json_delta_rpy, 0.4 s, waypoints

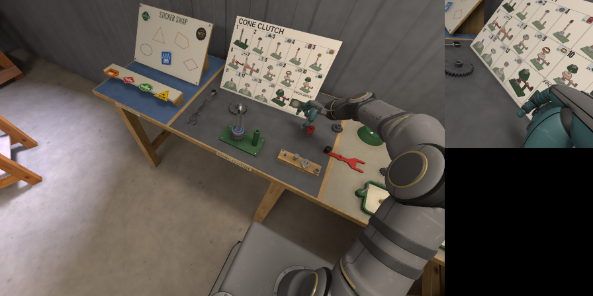R 569 191 914, -21 36 -91, 86 50 -1, 40, tips 13 3 105, 13 74 105, 5 37 62. Base. Camera 1 194 1459, 48 28 -83, 50 -87 0

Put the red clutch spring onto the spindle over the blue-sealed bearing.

{"arm": {"position": {"x": 52.2, "y": -82.5, "z": -25.1}, "rotation": {"roll": 0.2, "pitch": -0.4, "yaw": -0.5}, "thumb": {"thumb_x": 0.0, "thumb_y": -0.5, "thumb_z": 0.0}, "index": {"index_x": 0.1, "index_y": -0.1, "index_z": 0.0}, "middle": {"middle_x": 0.0, "middle_y": 0.0, "middle_z": -0.5}}, "base": {"forward": -0.1, "left": 0.0, "turn_left": 0.0}}
